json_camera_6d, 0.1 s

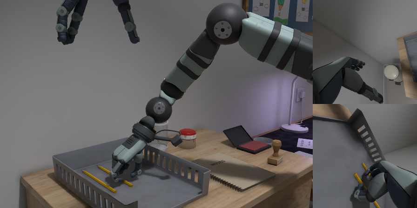R -79 197 807, -12 94 32, -76 12 -64, 16, tips 14 19 91, 14 60 92, 5 36 62, -8 33 55. L -82 -100 462, 0 98 20, 100 1 -7, 81, tips 13 10 103, 18 -89 104, 3 -89 105, -11 -90 102. Camera 372, 0 -98 -20
{"right": {"position": [-0.079, 0.197, 0.807], "rotation": [0.643, 0.314, -0.698, -0.756, 0.121, -0.643], "gripper": 0.016, "thumb": [0.014, 0.019, 0.091], "index": [0.014, 0.060, 0.092], "middle": [0.005, 0.036, 0.062], "ring": [-0.008, 0.033, 0.055]}, "left": {"position": [-0.082, -0.100, 0.462], "rotation": [0.069, -0.199, 0.978, 0.998, 0.014, -0.068], "gripper": 0.081, "thumb": [0.013, 0.010, 0.103], "index": [0.018, -0.089, 0.104], "middle": [0.003, -0.089, 0.105], "ring": [-0.011, -0.090, 0.102]}}

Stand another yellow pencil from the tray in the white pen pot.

{"right": {"position": [-0.079, 0.199, 0.808], "rotation": [0.643, 0.314, -0.698, -0.757, 0.121, -0.643], "gripper": 0.014, "thumb": [0.014, 0.022, 0.090], "index": [0.014, 0.057, 0.091], "middle": [0.005, 0.037, 0.062], "ring": [-0.008, 0.034, 0.055]}, "left": {"position": [-0.082, -0.100, 0.462], "rotation": [0.069, -0.200, 0.977, 0.998, 0.015, -0.067], "gripper": 0.081, "thumb": [0.013, 0.010, 0.103], "index": [0.018, -0.089, 0.104], "middle": [0.003, -0.089, 0.105], "ring": [-0.011, -0.090, 0.102]}}
